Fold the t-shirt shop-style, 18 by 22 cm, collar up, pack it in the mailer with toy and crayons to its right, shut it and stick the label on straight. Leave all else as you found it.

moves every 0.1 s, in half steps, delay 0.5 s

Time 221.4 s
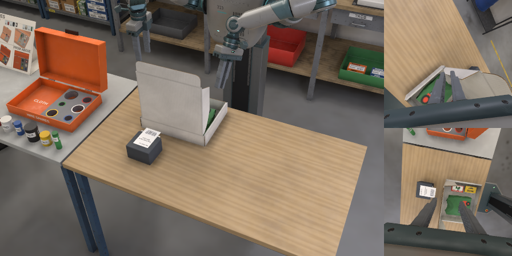C541 R443742646500600500542500591062e423681730 L522770625472588461426454451015e618680643

R542498437 L421498549467536515500e449578451
R538504448 L415498545467536515500e443592447
R533506461 L402502531469534514500e434606447
R524510471 L386504515471532513500e428614449
R514512483 L376506493471530513500
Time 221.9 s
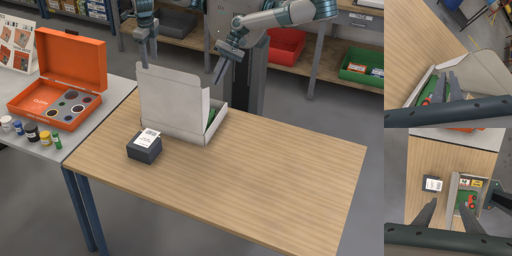C541 R451742629500600501542499591062e435684714 L515770632455575452422441481000e620687639

R506514493 L372508479473530512500
R503516501 L388506472476524511500
R502520504 L409506473482520508500e458544490
R502524504 L434504475485514507500e473526495
R502526504 L452504476489512505500
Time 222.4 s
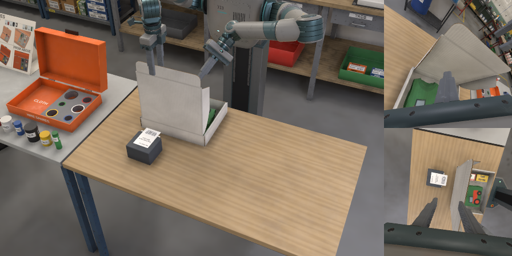C541 R458743620500600500542500591059e446687704 L498770639438561450426434510000e608704629

L472502482
R500510504
L495498498
hold
hold
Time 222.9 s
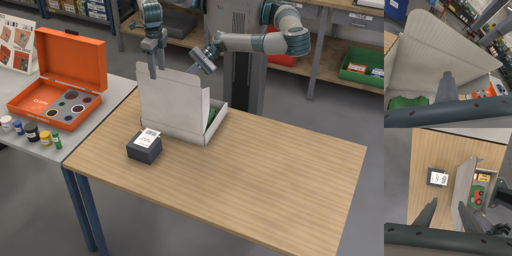C541 R459747618500600500542500591059e446689703 L476772633427549453434432533000e597716626

hold
R501498502
R502498504
R506498513 L500498500
R510498522 L498498496
R511498528
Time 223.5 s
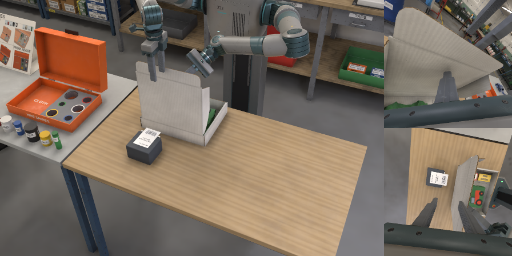C541 R459749619500600500542500591059e445690703 L473773631425547454436432536000e596718626

R511500530
R511500528
R512500527
R512504527
R513508529
R513512529
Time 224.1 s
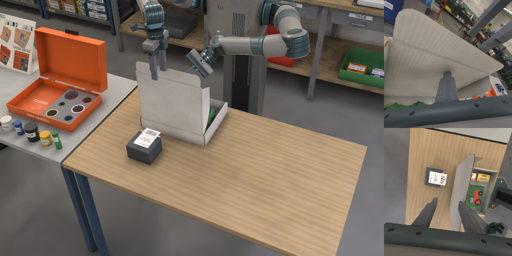C541 R460749621500600500542500591059e444688705 L472773630425547454436432536000e596718626

R513516529e489496509
R512522527e490498507
R512528525
R511534524
R508540523
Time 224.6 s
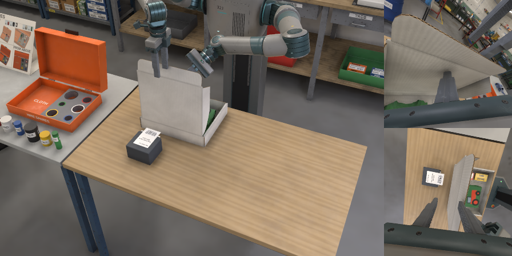C541 R462750626500600499542501591058e440686709 L473773631425547454436432536000e596718626

hold
hold
hold
R497512503 L498498501498500501500
hold
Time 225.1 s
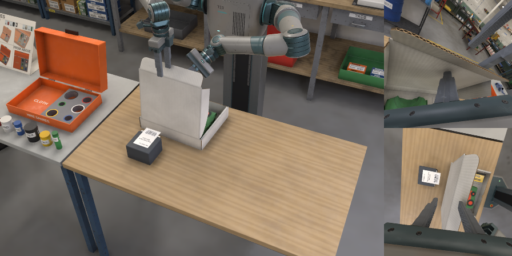C541 R465752631500600500542500591059e438685712 L473773631425547454436432536000e596718625

hold
hold
R499514503
R500518504499502503500
R502524504499504503500 L505508506
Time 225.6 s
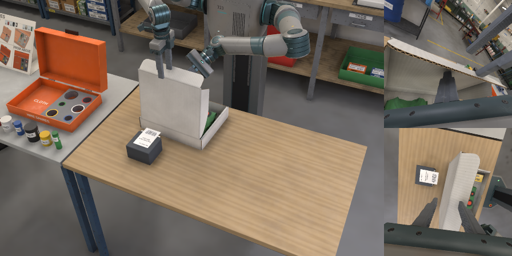C541 R465755632501600501542499591059e436685712 L473773630425547454436432536000e596718625

R502524504 L512518512
R501524502498506501500 L528524522
R501524502498506501500 L542524529
R503522501498506501500 L552522536e533546491
R503520501496506502500 L559520537e538548491
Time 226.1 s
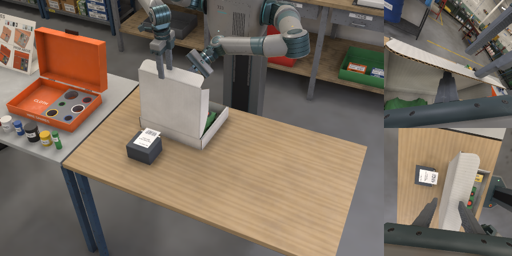C541 R465756632501600501542499591060e436685712 L472773631425547454436432536000e596718625

R503520501 L564514534e546538494
R502520499496504502500 L573508530
R502522499 L579504530e566536501
R501520497 L579500528e569540502
L557500520
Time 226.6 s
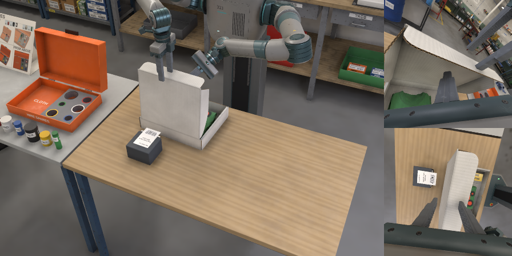C541 R465759633501600501546499589060e436686712 L478777635425547454436432536000e599723624

hold
hold
hold
L501498502
hold
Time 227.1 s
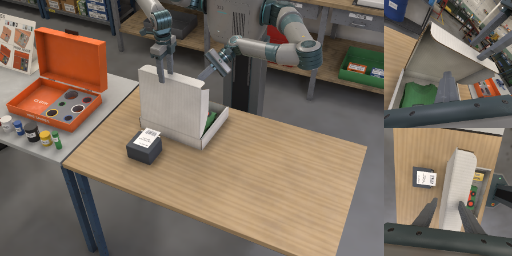C541 R466762633500600501547500588060e435687712 L494779641425547454436432536000e611731624

R502508499498500501504 L522500490504504498500
R503510503498498501500 L562502472507512497500e620490527
R506510504496496502505 L596504454511518495500e686482547
R507510506496494502500 L615504448515524493500e705474569
R507508506495494502504 L613506449516526493500e692468579
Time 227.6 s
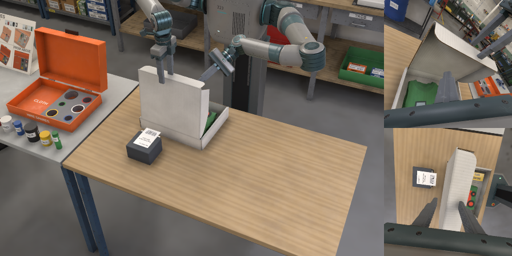C541 R466762633500600501547500588060e435687712 L496779642425547454436432536000e614733624

R507508506495494502500 L601506452517528494500e658460582
R507508506494494501504 L583506456517526494500
R504508505496494500500 L566506461515526495500
R504508505496494500504 L548506465514524496500
R503508503496494502500 L531508466511520495500e506442519
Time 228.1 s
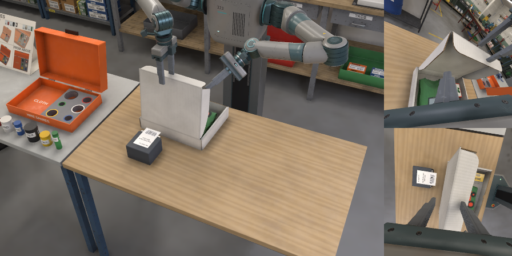C541 R466763633499600500546500589069e435687712 L508780636423551462437433538000e637731629

R503508503 L518510463511516495500e491458504
R503508503495496502504 L509512461509516496500e484482494
R503508503494496501500 L501520449511518495500e480524481
R504508505 L493528437511520495500
R504508505496496500504 L486538425513522494500
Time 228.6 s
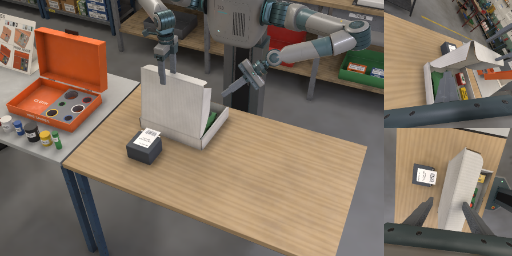C541 R468763635499600498541502591083e434686714 L526782626420558485442431542000e661721643

R506508504496494500500 L478546413515524493500
R506508504494494501504 L474552409515526495500
R507508506494494501500 L470554415515528495500
R507508506494494501504 L466556430515528495500
R507510506494494501500 L460554446515526495500
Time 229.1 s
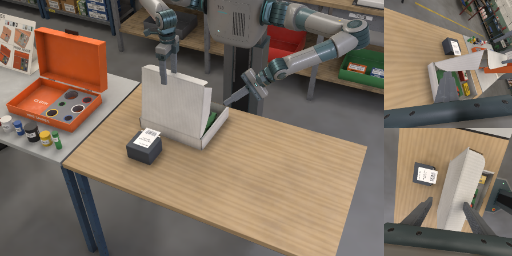C541 R469764635498600496539504592091e434686714 L527787616421562499444430544000e659720642

R507508506494494501504 L447556461515526493500
R507508506494494501500 L434556475515526493500
R507508506494494501504 L418558489515526493500
R507510506494494501500 L410558499515524493500
R507508506494494501504 L406558510515524493500
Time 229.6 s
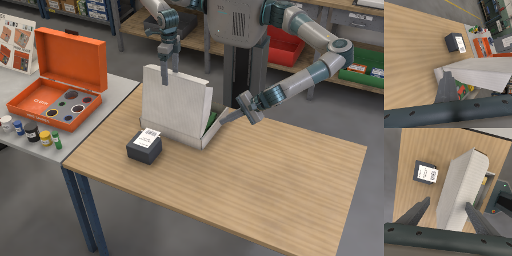C541 R470764636497600494534506594100e433685715 L522798598426564521449427546000e644735632

R507510506494494501500 L408556520514524492500
R507508506494492501504 L411554532512522492500
R506508504 L415552541508516494500
R507508506494492501504 L419552548505512498500
R507510506 L418550551504508498500
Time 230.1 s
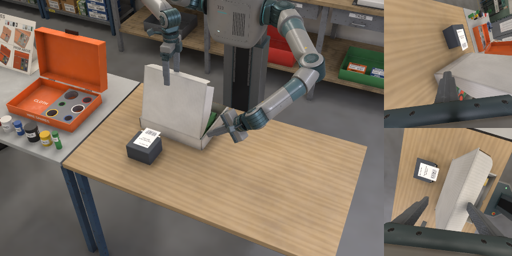C541 R471765637497600492530509595113e432684717 L508809594435564541455424546000e616746624

R506508504494494501500 L417550553504506498500
L417548555504506498500
L422544555504506498500
L431536551502506499500
L443528548501506497500
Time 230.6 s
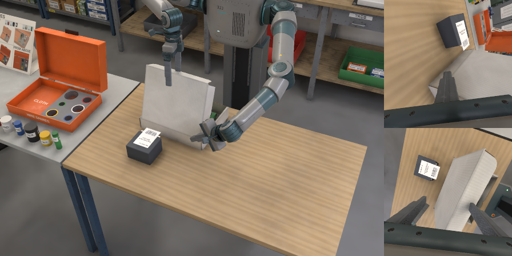C541 R473766638497599490526510596122e431684717 L492819599443563553458422546000e586756625

L456518544
L466512542
L478510539500500500500e496500502
L486506533
L494502520
